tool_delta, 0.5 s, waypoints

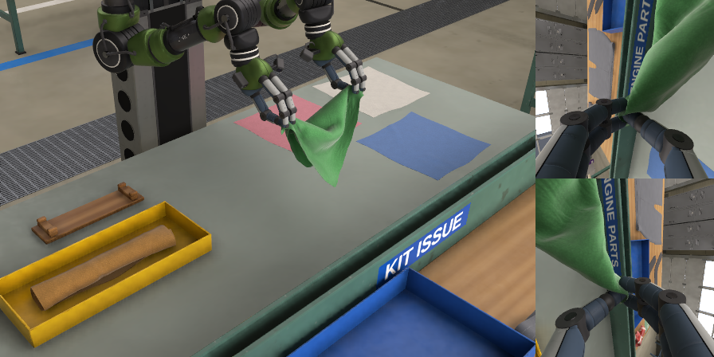R 48 635 1200, 58 59 -56, 43 -81 -41, 0, tips 0 -7 146, 12 2 146, -12 4 148. L 209 633 1357, 58 59 -56, -42 81 41, 0, tips 0 6 146, 12 -5 146, -12 -4 147. Base. Camera 1724, 1 54 84, 100 -2 0

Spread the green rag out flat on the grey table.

R485500501t500534477i500476485m500472483 L485500500500500500501t500467477i500525485m500528483 B500500500
